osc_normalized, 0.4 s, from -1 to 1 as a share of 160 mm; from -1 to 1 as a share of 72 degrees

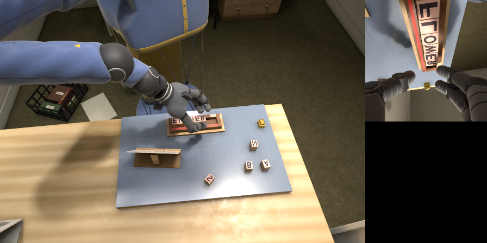R 582 -103 910, 21 57 -80, -85 51 14, 37, tips 0 -32 177, 15 28 178, -15 28 178. Camera 944 -335 1572, -48 21 -85, 46 89 -4

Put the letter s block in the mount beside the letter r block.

[0.259, -0.112, 0.117, -0.205, -0.343, 0.386, 0.53, 0.000, 0.000, 0.000, 0.000, 0.000, 0.000, 0.000, 0.000, 0.000]
